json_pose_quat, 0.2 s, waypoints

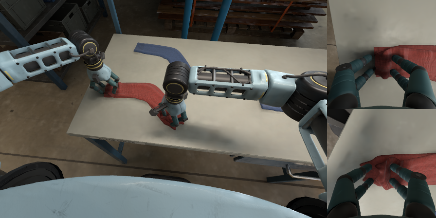R 381 6 837, 0 0 -100, 76 65 0, 37, tips 19 -27 131, 19 26 130, -19 26 130, -19 -26 130. L 487 303 837, 0 0 -100, 13 -99 0, 40, tips 19 29 130, 19 -28 131, -19 -27 131, -19 28 130. Base. Head 7 60. Camera 119 9 1350, 49 6 -87, 12 -99 0
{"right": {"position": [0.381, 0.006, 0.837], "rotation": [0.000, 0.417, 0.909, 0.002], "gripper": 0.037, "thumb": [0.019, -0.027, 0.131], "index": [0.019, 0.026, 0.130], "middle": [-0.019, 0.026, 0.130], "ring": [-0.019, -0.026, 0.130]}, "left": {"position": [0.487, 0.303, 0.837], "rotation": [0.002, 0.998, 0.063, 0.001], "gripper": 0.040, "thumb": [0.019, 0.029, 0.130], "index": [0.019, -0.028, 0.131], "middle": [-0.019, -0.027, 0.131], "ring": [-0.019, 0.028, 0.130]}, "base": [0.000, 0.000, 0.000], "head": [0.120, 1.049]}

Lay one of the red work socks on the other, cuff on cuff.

{"right": {"position": [0.378, 0.005, 0.846], "rotation": [-0.001, 0.417, 0.909, 0.000], "gripper": 0.012, "thumb": [0.019, -0.016, 0.129], "index": [0.019, 0.010, 0.127], "middle": [-0.019, 0.010, 0.127], "ring": [-0.019, -0.010, 0.127]}, "left": {"position": [0.486, 0.306, 0.846], "rotation": [0.000, 0.998, 0.062, 0.000], "gripper": 0.017, "thumb": [0.019, 0.017, 0.129], "index": [0.019, -0.011, 0.128], "middle": [-0.019, -0.010, 0.127], "ring": [-0.019, 0.011, 0.127]}}
